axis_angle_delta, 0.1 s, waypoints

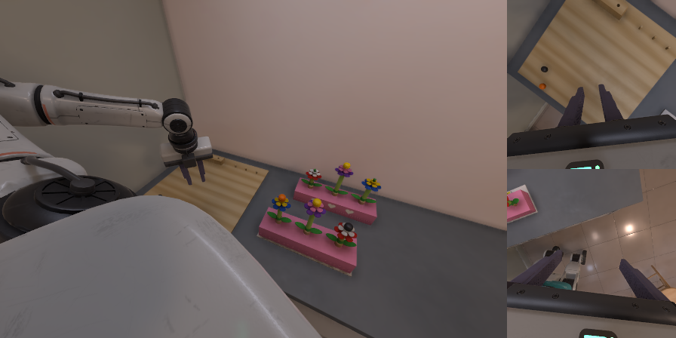R 366 -246 340, 0 0 -100, 0 -100 0, 128. L 252 536 137, 8 24 -97, 95 -32 0, 33. Base. Head 51 40. Camera 124 66 552, 48 60 -64, 78 -63 0

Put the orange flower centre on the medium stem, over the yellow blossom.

right position: 0.0 0.1 0.1
left position: -7.0 3.6 -2.4; rotation: 0.02 0.00 1.00 10.6
base: 0.0 0.0 0.0
head: -0.5 0.1
